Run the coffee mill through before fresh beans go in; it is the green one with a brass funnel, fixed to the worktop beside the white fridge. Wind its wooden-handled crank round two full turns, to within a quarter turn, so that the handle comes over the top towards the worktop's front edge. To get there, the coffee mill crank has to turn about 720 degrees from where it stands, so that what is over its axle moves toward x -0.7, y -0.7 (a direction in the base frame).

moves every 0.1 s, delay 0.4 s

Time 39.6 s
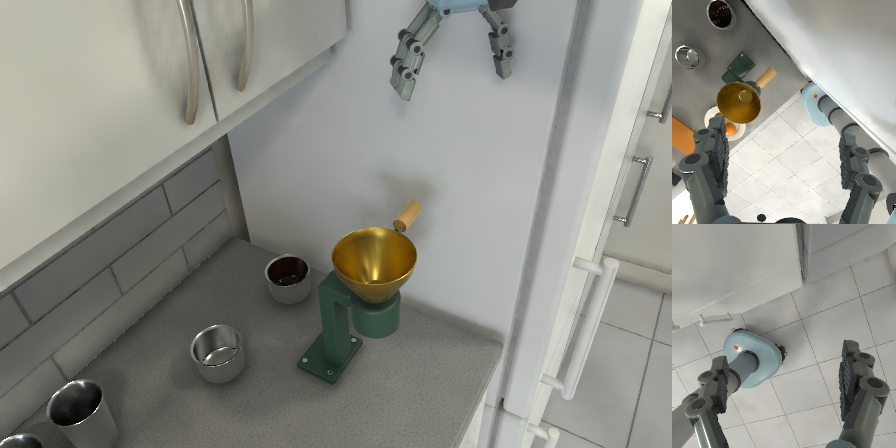C539 R690649479476597507578515561104e720622403 L529577405500600500597500523104e526500327

hold
L495506501502499501500
L487516503504497501460
L480526506507494502460
R499499499 L476532509509492503460
L477535511511491504460
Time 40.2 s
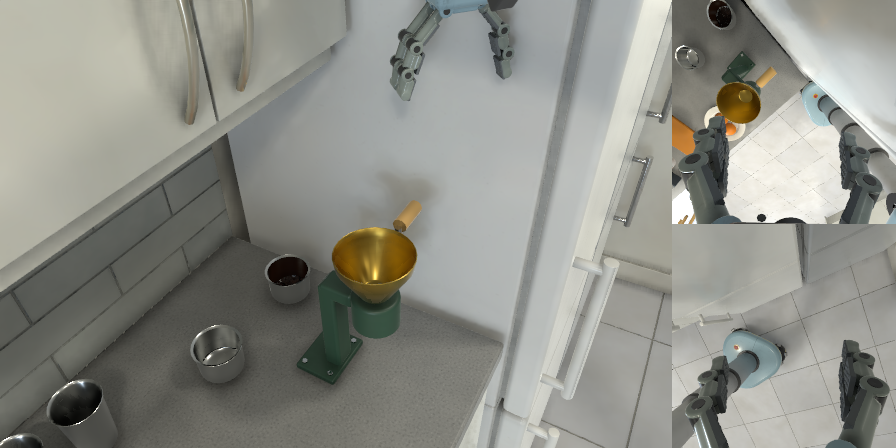C539 R690649479476597507578515561104e720622403 L529577405500600500597500523104e526500327

L479537513511489504460
L480538514511487505460
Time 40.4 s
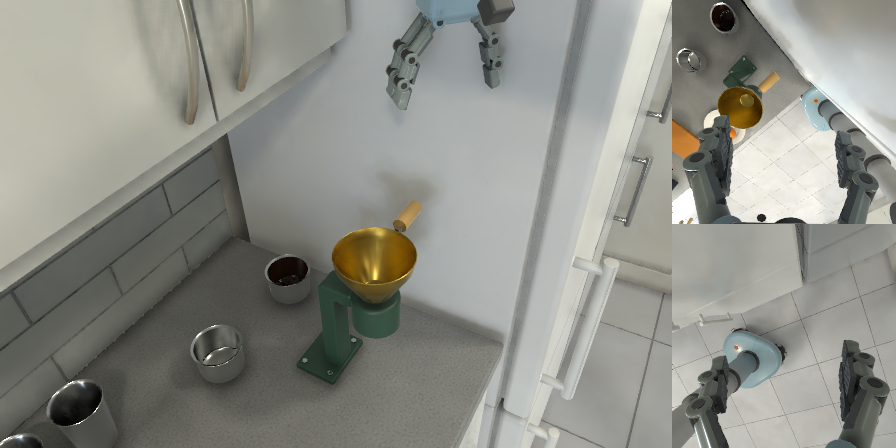C539 R690650479476597507578515561104e720622403 L526581406499600504597500525093e524505326

Re499500500 L479538514510485506460e493565496
Re501500500 L481539514510483507471e499576499
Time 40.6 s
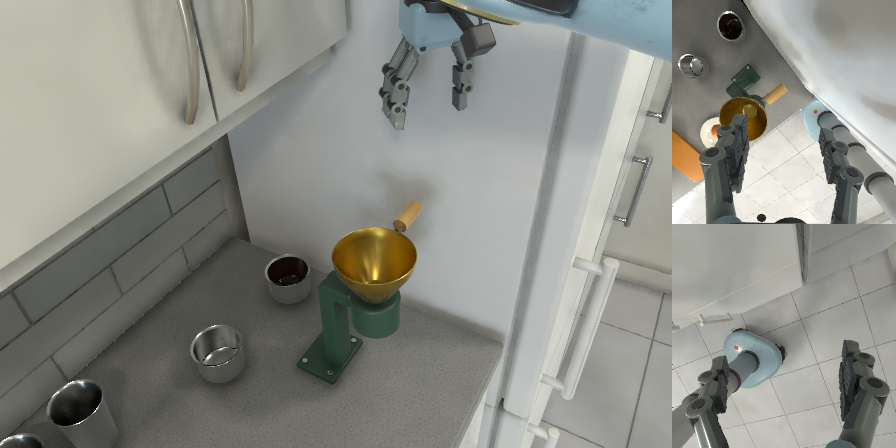C539 R690649479476597507578515561104e720622403 L521588408496599510595500531066e519515324

L483539513510480508500
L488539512509477507500
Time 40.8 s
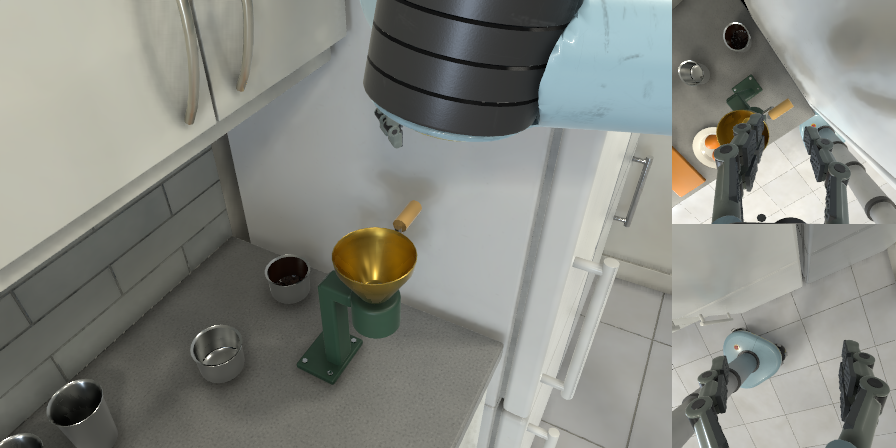C539 R690649479476597507578515561104e720622403 L516596410493598517592500538037e515529321

L492537509508476506500
L498533507507476505500
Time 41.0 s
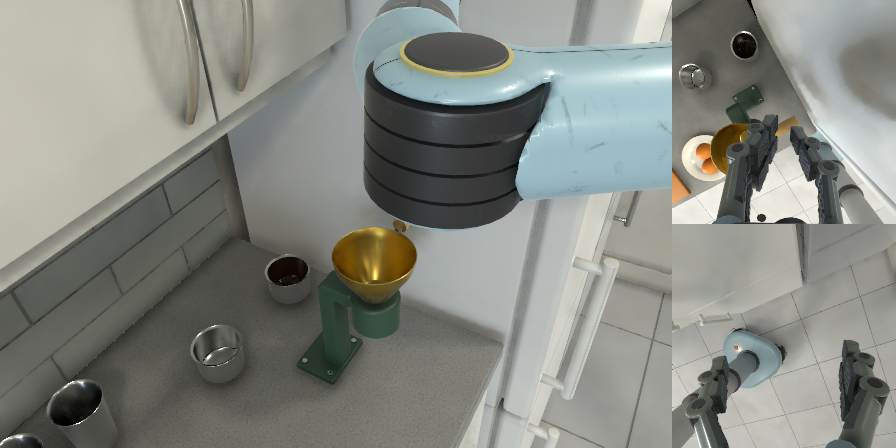C539 R690649479476597507578515561104e720622403 L512603413487597523588500548008e513543321

L502527504506478505500
L504517502504484503500
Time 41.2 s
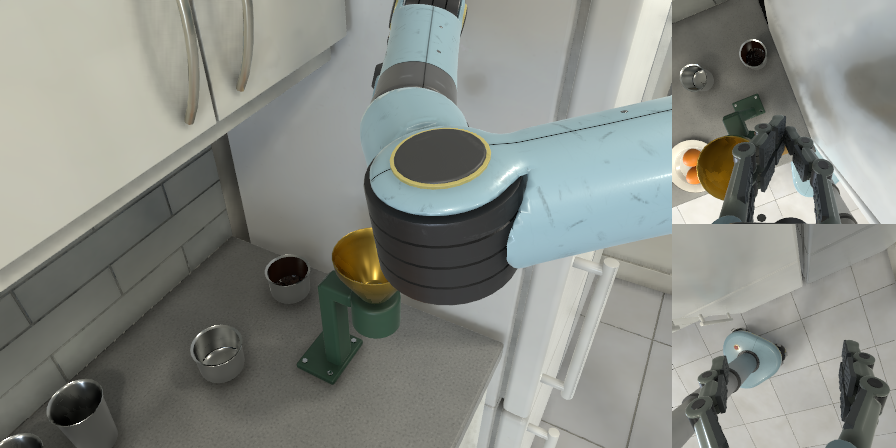C539 R690649479476597507578515561104e720622403 L509611416479594527580500560000e514559321

L503508500
L500501500500498501500
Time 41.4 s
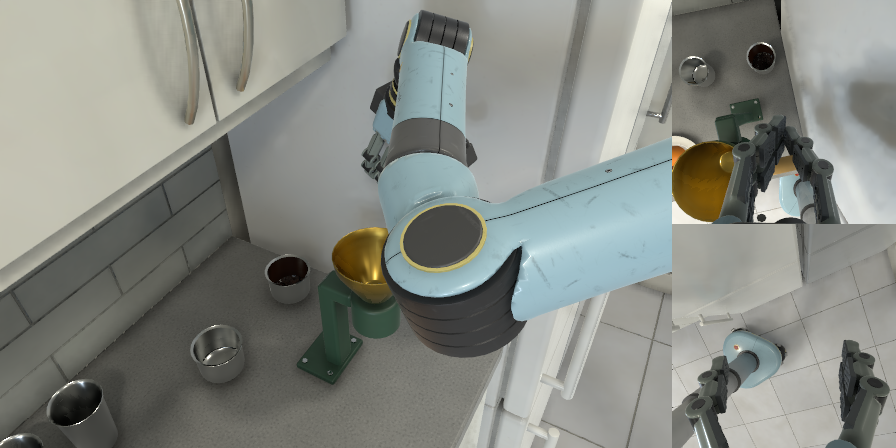C539 R690649479476597507578515561104e720622403 L508619418472592528569499572000e517575323

hold
hold
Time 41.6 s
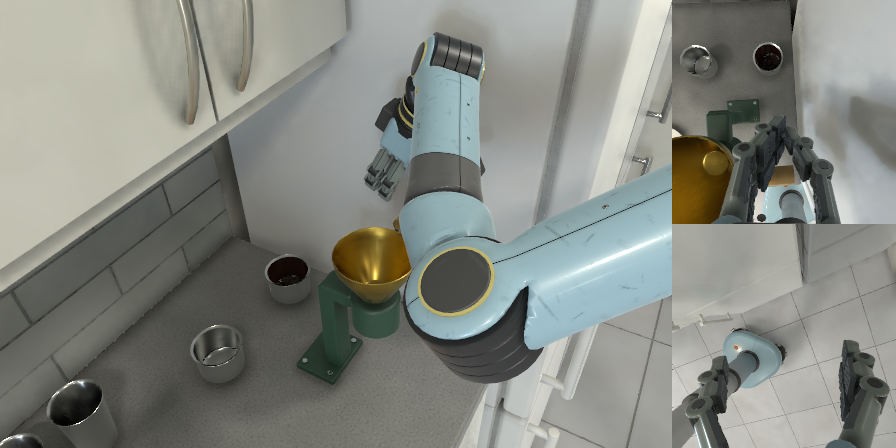C539 R690649479476597507578515561104e720622403 L508624418466590527558498581000e522587325

L508504494
L517507489500500501500
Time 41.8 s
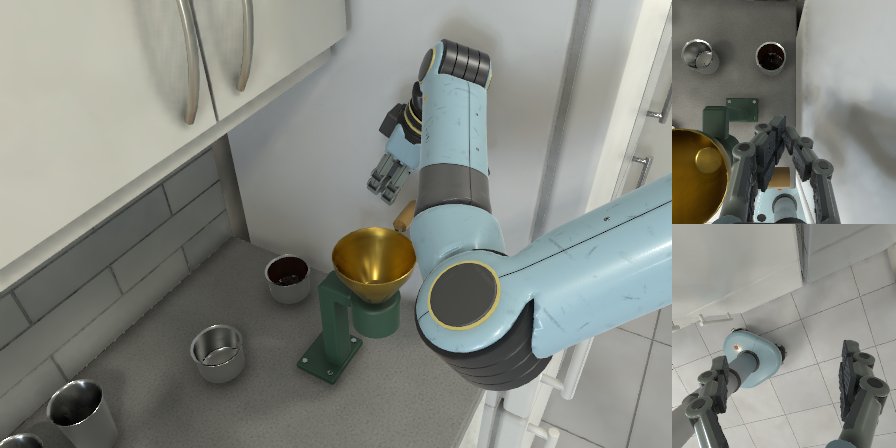C539 R690650479476597507578515561104e720622403 L509625418464590526555498583000e525591326

L526506483502499504500
L531504481504499507500
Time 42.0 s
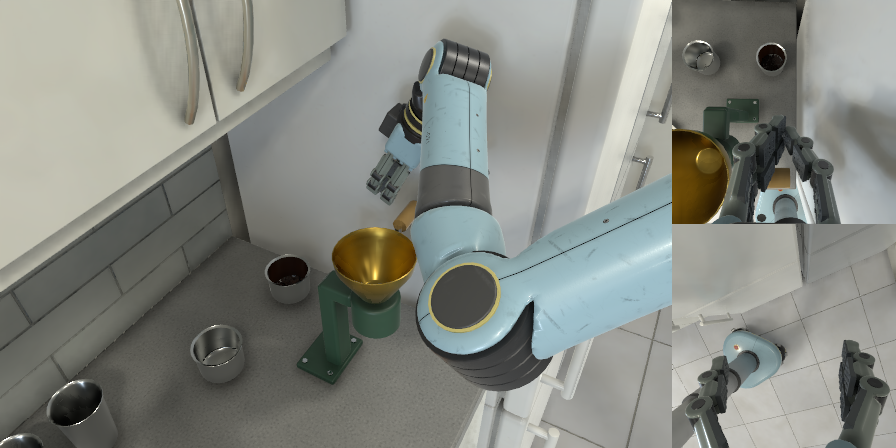C539 R690649479476597507578515561104e720622403 L509625418464589526555498583000e525592326

L536507478505499508500
L537512478506500507500
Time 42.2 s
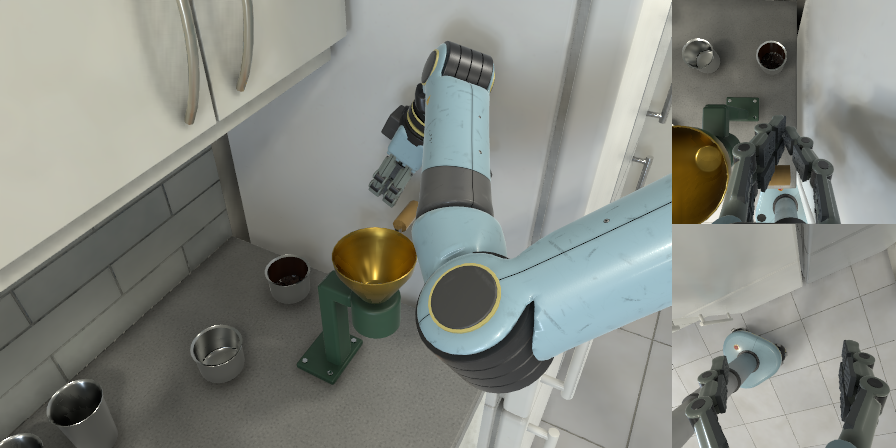C539 R690650479476597507578515561104e720622403 L510626417464589526555498583000e525592326

L536516478506501506500
L534520479506501504500
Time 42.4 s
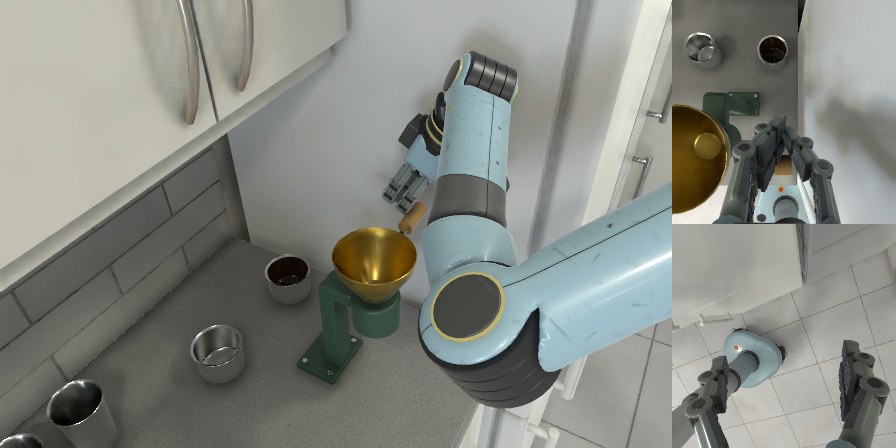C539 R690650479476597507578515561104e720622403 L516627414460587527555499584000e525591322

L530526481505501503500
L526531485505501503500
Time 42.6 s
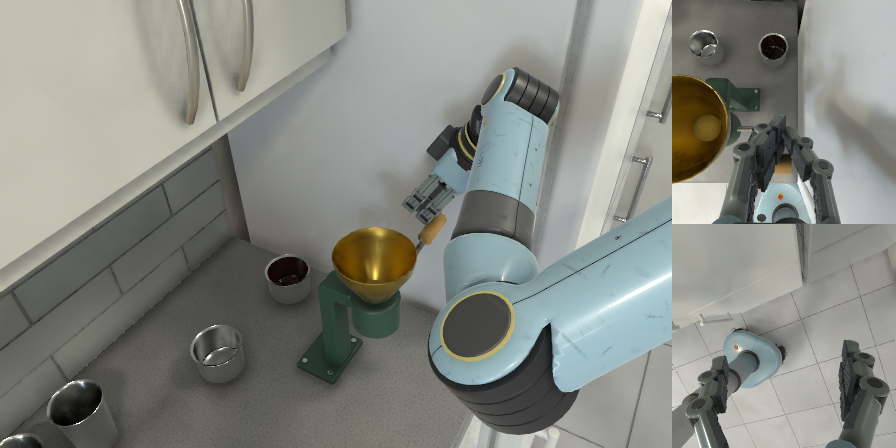C539 R690650479476597507578515561104e720622403 L523629409455584531554499584000e526592318

L520537488504502503500
L514541491503502502500
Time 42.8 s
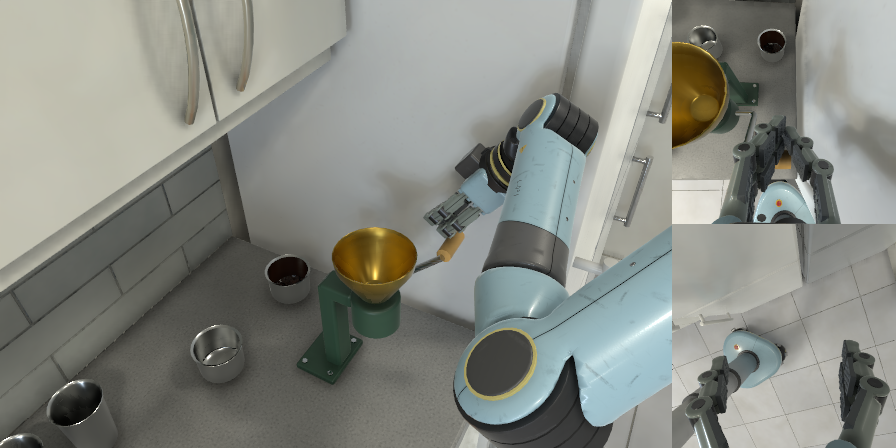C539 R690650479476597507578515561104e720622403 L530632405452580535555497583000e531597312

L505544496503501502500
L497544501503501502500
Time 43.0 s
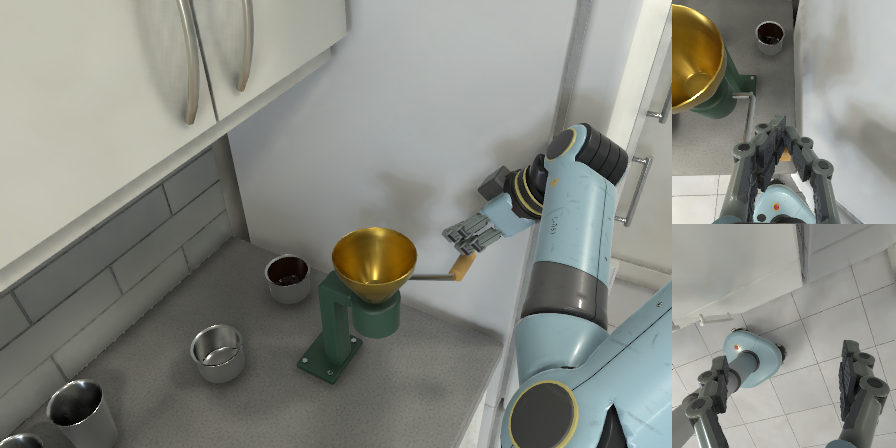C539 R690649479476597507578515561104e720622403 L536638401450578538556495583000e540604306

L489543507503501503500
L483541510502500503500
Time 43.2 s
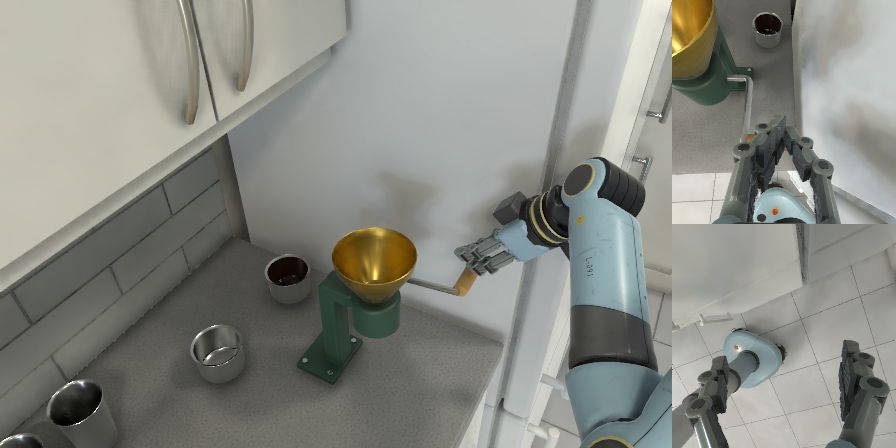C539 R690649479476597507578515561104e720622403 L540646399449576541557494582000e553612299

L477536514502499503500
L472531517501499503500
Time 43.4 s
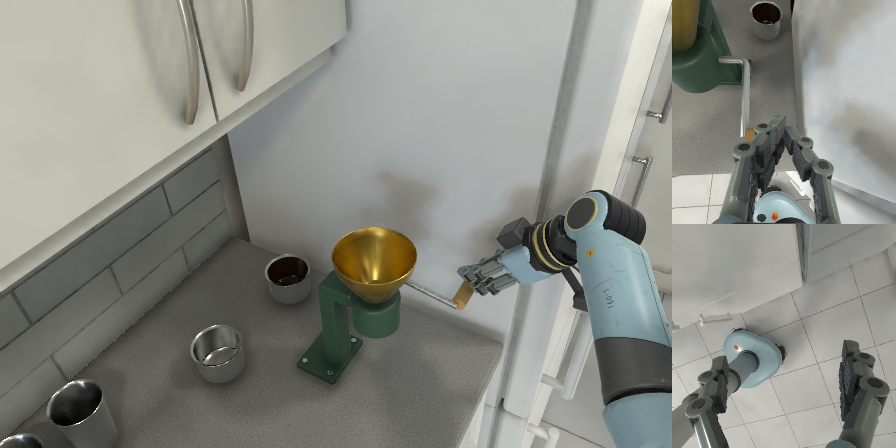C539 R690649479476597507578515561104e720622403 L540654398448574543558493581000e563616295

L467523521501499504500
L464517524501498504500
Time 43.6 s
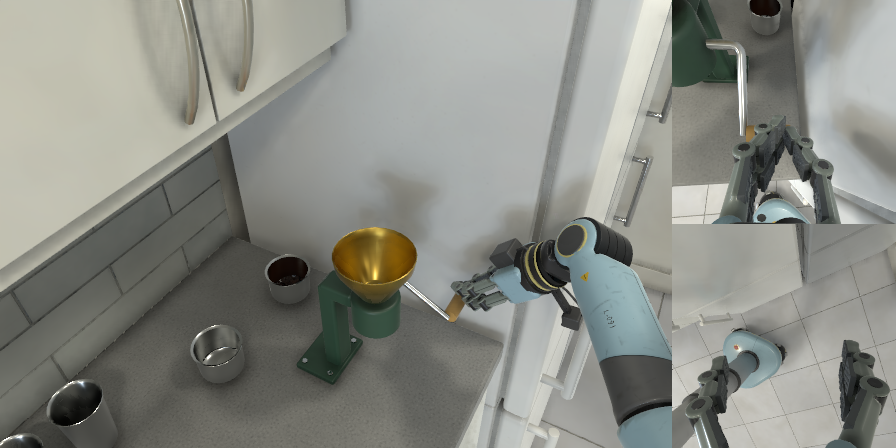C539 R690649479476597507578515561104e720622403 L538663400447572544558493581000e569619294

L462514526501497505500
L462513526501497506500
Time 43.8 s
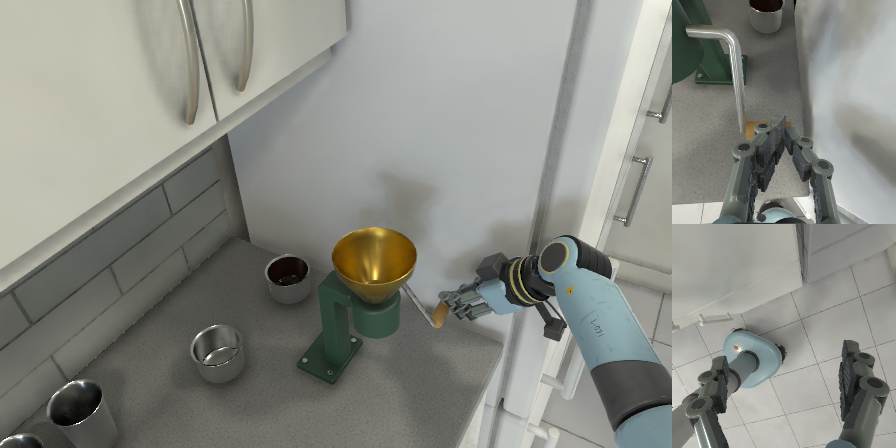C539 R690649479476597507578515561104e720622403 L533670402445571545558494581000e571621297

L462508526501497506500
L462500526501497505500
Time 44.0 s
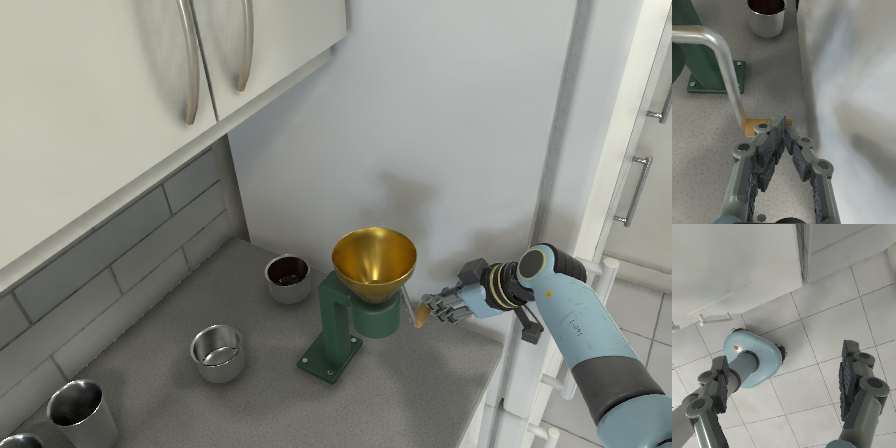C539 R690649479476597507578515561104e720622403 L527675406443569545558495582000e570623302

L463486526502497505500
L470472521503498506500
